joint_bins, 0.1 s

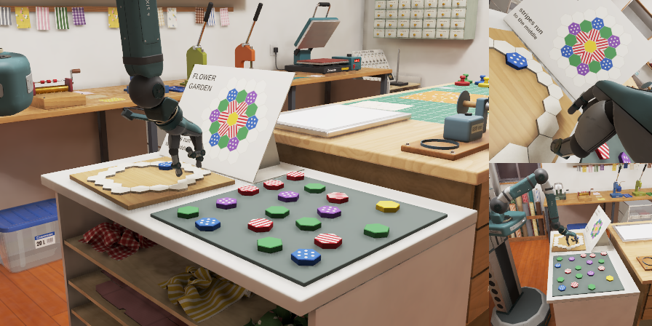R joints -29 56 120 -37 0, 489 253 61, 7 4 -100, 87 48 8, 34, tips 15 13 124, 15 79 125, 6 44 74. Torso joints 748. Base. Camera 137 -961 399, 36 90 -25, 92 -38 -1

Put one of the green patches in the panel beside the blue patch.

137 129 120 136 129 89 128 128 128 128 128 128 128 128 128 128 128 128 128
